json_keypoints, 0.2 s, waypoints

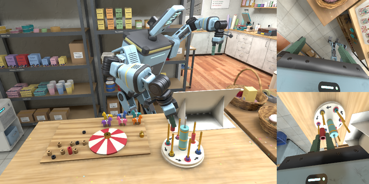R 606 -457 240, 20 26 -94, -78 62 0, 19. L 422 418 379, 0 0 -100, 0 -100 0, 110. Base. Camera 966 -1044 727, -63 64 -44, 72 69 -2
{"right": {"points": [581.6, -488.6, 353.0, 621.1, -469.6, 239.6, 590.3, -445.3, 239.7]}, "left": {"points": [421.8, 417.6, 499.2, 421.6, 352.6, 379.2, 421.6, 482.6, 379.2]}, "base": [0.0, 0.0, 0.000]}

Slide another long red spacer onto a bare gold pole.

{"right": {"points": [619.7, -457.4, 346.7, 657.0, -439.3, 233.6, 644.1, -424.0, 233.6]}, "left": {"points": [421.7, 417.9, 499.7, 421.7, 352.8, 379.8, 421.6, 482.8, 379.6]}, "base": [-0.1, 0.0, 0.000]}
